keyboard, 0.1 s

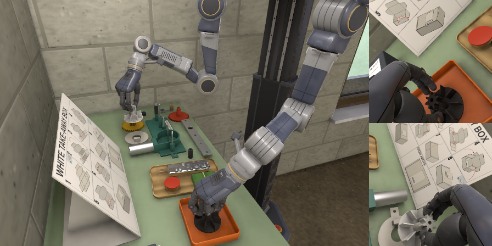R -202 449 885, 0 100 0, -45 0 -89, 21, tips 15 29 124, 24 65 125, 6 64 125, -10 43 56, -22 41 51. L 69 544 468, 0 100 0, 99 0 15, 36, tips 15 -21 124, 24 -72 125, 7 -72 125, -10 -40 66, -22 -39 59. Base. Camera 601, 0 51 86, 100 -1 0

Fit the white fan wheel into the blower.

R> x15 L> r8
